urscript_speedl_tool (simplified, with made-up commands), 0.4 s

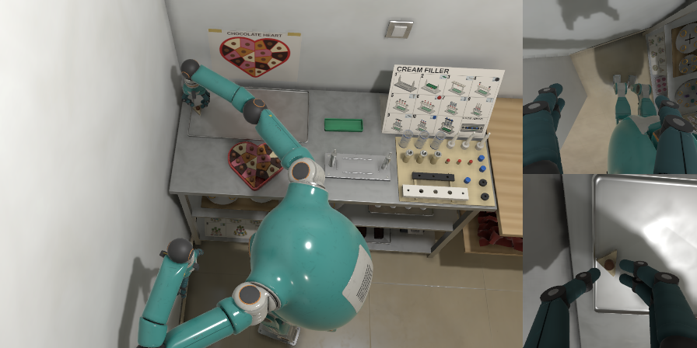R -264 1805 1208, 0 100 1, 100 0 5, 26, tips 0 -22 146, 12 22 146, -12 21 146. L -226 1638 446, 0 100 0, 39 0 92, 126, tips 0 75 145, 12 -74 147, -12 -74 147. Base. Camera 2661, 0 90 44, 100 0 0

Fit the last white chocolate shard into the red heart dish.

right: speedl(in_tool([0.005, -0.005, 0.003, 0.00, 0.00, 0.00]), a=5)
right: rq_move(201)
right: set_thumb([0.000, 0.000, 0.000])
right: set_index([0.000, 0.000, 0.000])
right: set_middle([0.000, 0.000, 0.000])
left: speedl(in_tool([0.000, 0.000, 0.000, 0.00, 0.00, 0.00]), a=5)
left: rq_move(0)
left: set_thumb([0.000, 0.000, 0.000])
left: set_index([0.000, 0.000, 0.000])
left: set_middle([0.000, 0.000, 0.000])
set_base([0.000, 0.000, 0.000])
